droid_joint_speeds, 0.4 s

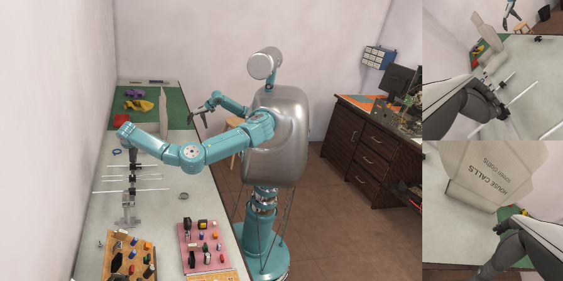R joints 25 39 -14 122 28 -88 30, 492 -282 102, 0 0 -100, 100 0 0, 96, tips 15 -12 123, 21 106 124, 4 106 125. L joints 74 47 -54 66 96 -75 -51, 600 318 157, -1 0 -100, -48 88 0, 1, tips 15 -39 123, 21 -54 125, 4 -57 125. Torso joints 263. Base. Camera 22 1313 886, 20 -86 -47, -96 -27 9

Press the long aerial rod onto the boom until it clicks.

[0.02, 0.00, 0.00, 0.00, 0.00, -0.01, 0.00, 0.00, 0.000, 0.000, 0.000, 0.000, 0.000, 0.000, 0.000, 0.000, 0.000, 0.00, 0.01, -0.12, -0.05, 0.07, 0.10, -0.07, 0.95, 0.000, 0.012, 0.004, 0.000, -0.010, 0.005, 0.001, -0.002, 0.005, -0.004, 0.000, 0.000, 0.000]
